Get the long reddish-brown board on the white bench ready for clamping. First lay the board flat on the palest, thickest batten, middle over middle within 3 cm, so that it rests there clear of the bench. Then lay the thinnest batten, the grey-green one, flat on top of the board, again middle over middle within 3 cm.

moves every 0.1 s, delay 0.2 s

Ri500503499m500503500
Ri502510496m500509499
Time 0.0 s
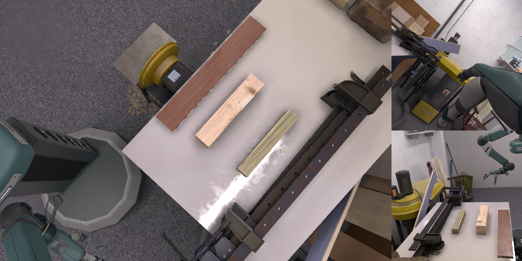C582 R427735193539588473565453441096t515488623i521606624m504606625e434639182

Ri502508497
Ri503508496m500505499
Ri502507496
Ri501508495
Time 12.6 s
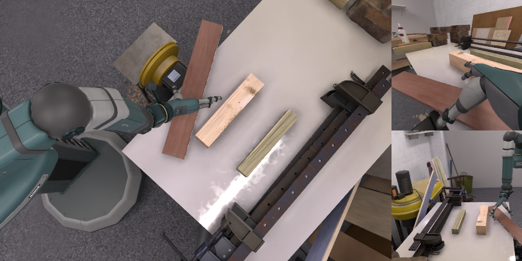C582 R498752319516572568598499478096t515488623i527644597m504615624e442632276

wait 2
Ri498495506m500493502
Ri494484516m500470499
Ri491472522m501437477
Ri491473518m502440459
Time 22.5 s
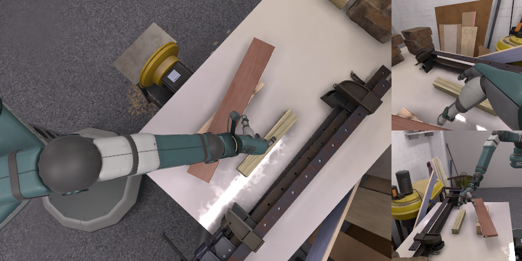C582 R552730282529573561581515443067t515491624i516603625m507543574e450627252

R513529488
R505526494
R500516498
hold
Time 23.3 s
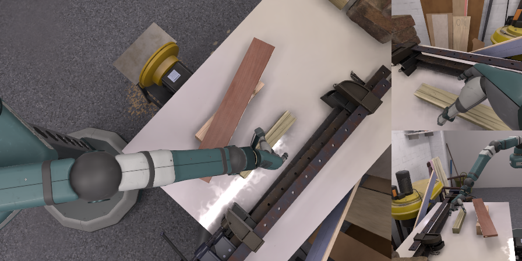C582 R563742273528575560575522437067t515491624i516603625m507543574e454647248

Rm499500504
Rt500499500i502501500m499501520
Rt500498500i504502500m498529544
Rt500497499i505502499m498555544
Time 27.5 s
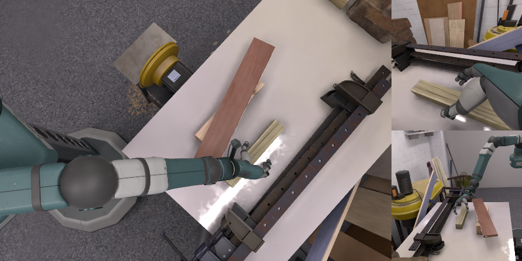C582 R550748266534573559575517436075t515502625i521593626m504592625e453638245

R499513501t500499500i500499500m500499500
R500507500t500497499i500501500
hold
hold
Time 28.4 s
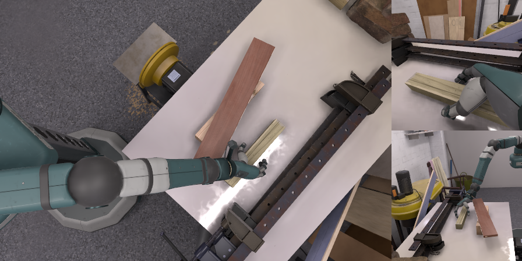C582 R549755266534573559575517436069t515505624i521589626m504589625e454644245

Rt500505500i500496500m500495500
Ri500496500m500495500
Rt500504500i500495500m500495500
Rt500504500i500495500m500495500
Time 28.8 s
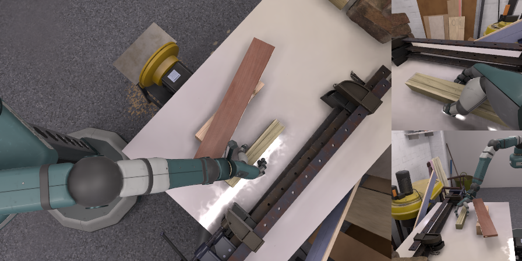C582 R549755266534573559575517436054t515513624i521583626m504581625e454644245

Rt500504500i500495500m500495500
Rt500504500i500495500m500495500
Rt500504500i500494500m500499500
Rt500499500i500494500m500501500
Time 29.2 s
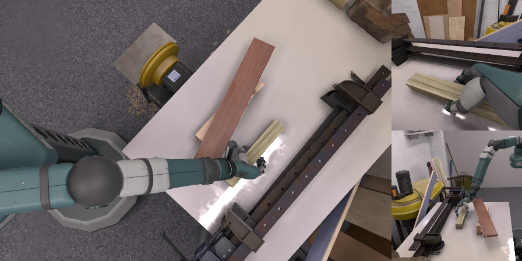C582 R549755266534573559575517436044t515517624i521577626m504576625e454644245

Ri500494500
Rt500507499i500495499m500497499
Rt502523496i500488497m500491498
R499500500t503537489i499480493m500487496
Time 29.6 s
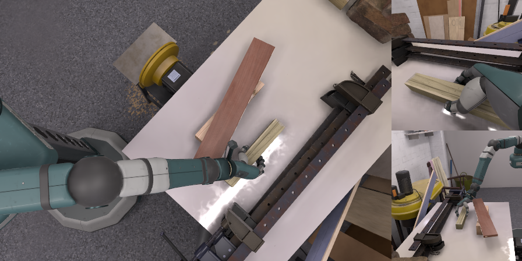C582 R549755266534573559575517436043t515516624i521572626m504576626e454644245

R499499500t504538487i499477492m500488496
R500492500t504538487i499476492m500486496
R500483500i499475492
R500473500
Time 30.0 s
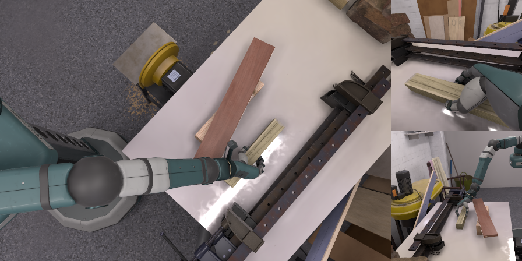C582 R549755266534573559575517436038t515520624i521571625m504574625e454643245

R500466500
R500460500
R500458500
R500462500
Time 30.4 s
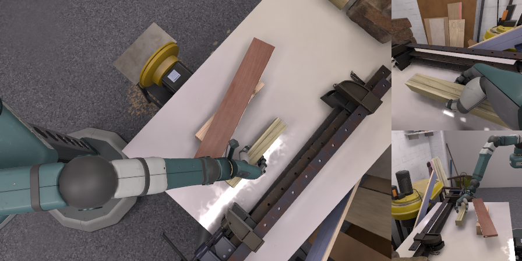C582 R549745266534573559575517436037t515520624i520571625m504573625e453636245

R500470500
R500483501
hold
hold
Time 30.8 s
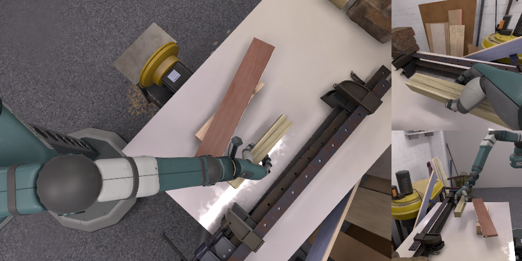C582 R549729266534573559575517436037t515520624i520571625m503573625e449622245

hold
R494499509499498499500
R488499520499495498500
R483499530499493498500
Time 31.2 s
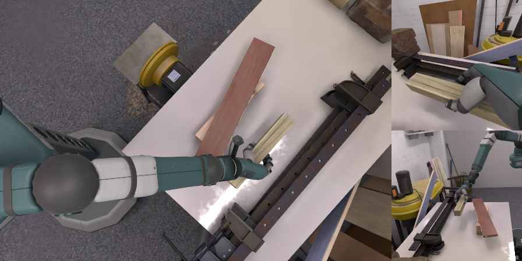C582 R549729266534573559575517436037t515520624i520571625m503573625e449622245

R480500535499492498500
R479499537499492498500
R478499538499491498500
R479499536498492498500
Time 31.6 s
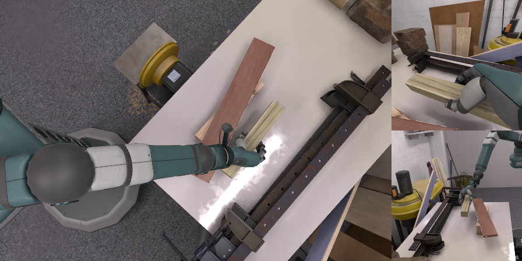C582 R543729277531574560581514442037t515520624i520572625m503573625e448620250

R481500534499492498500
R484500530499493498500
R486501526499494498500
R489505519500496499500
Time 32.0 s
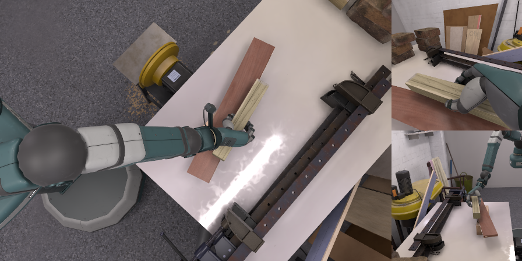C582 R533729293525574562588510453037t515520624i520571625m503573625e445617258

R492510514500497500500
R496512508500498500500
R498511503
R499506500
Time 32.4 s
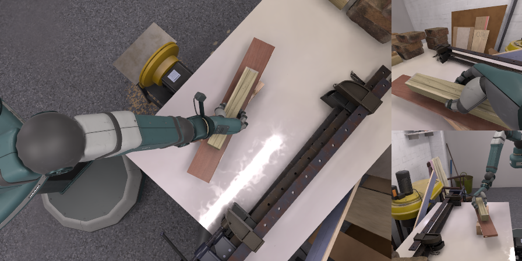C582 R529732300523574563590508458037t515520624i520571625m503573625e445620261

hold
Rt502537487
hold
R499501500t501528492i500481495m501489497
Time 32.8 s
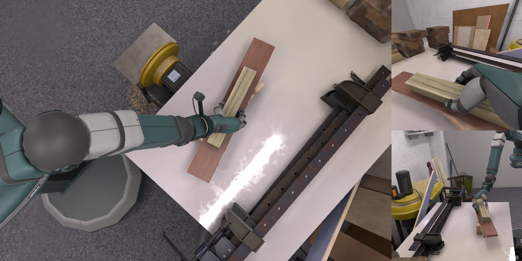C582 R529734300523574563591508458037t515520624i520572625m504573625e445621261

Rt500510498i500493499m500496499
Rt500499500i500501500m500501500
Rt500497500i500503500m500503500
Rt500495500i500505500m500505500
Rt500485500i500515500m500516500
Rt500487500m500511500
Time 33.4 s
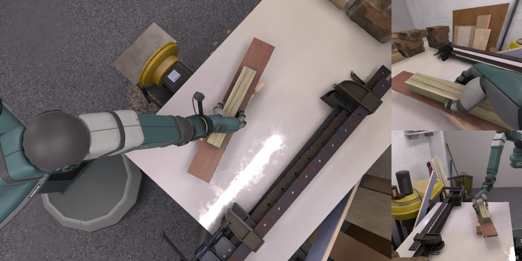C582 R529735300522574563591508458042t515518624i521574626m504575625e445621261

Rt500492500i500508500
Rt500499500
hold
hold
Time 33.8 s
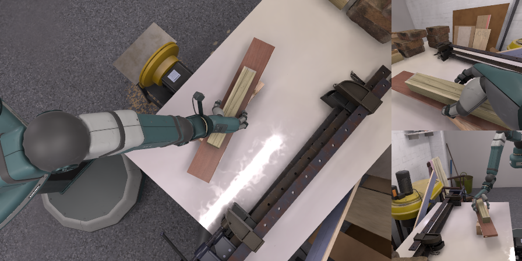C582 R529735300522574563591508458067t515506624i521588626m504588625e445621261

hold
R500491500t500488500i500512500m501512500
R500482499t500482499i500518498m501519500
R498472499
R495467498
R488462495
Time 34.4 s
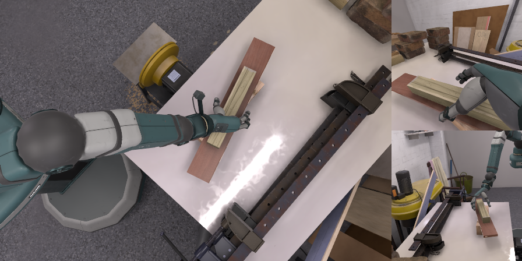C582 R529728300523574563590508458096t515490624i521603625m504604626e443616261

R479461492500500500500
R473462490
R470466489
R474472491
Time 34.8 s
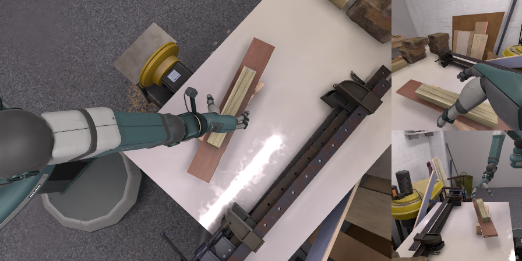C582 R521713297523574563590508458096t515488623i521605624m505606625e435601257

R479479493500500500500
R488488496
hold
R500500501
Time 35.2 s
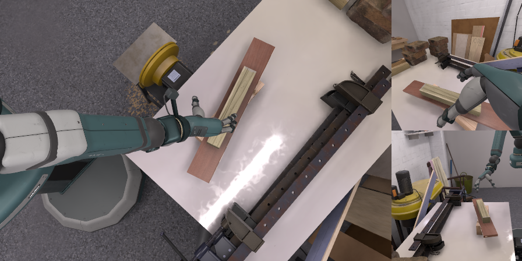C582 R513704293524574563590507458096t515488623i521605624m505606625e429592255

hold
hold
hold
hold
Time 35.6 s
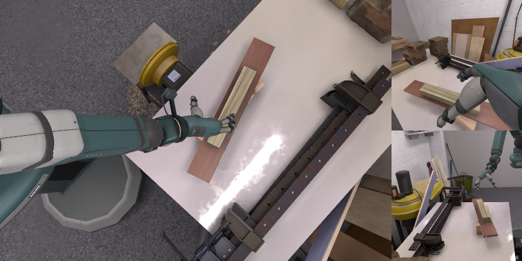C582 R513703293523574563590507458096t515488623i521605624m505606625e427591255

hold
hold
hold
hold
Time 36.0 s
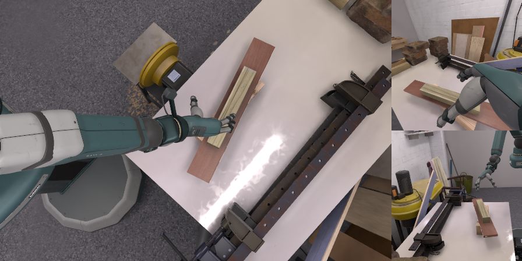C582 R513703293523574563590507458096t515488623i521605624m505606625e427591255

hold
hold
hold
hold
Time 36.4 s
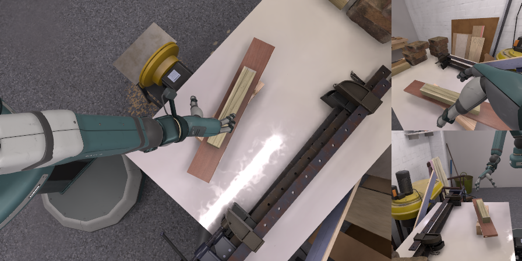C582 R513703293523574563590507458096t515488623i521605624m505606625e427591255

done
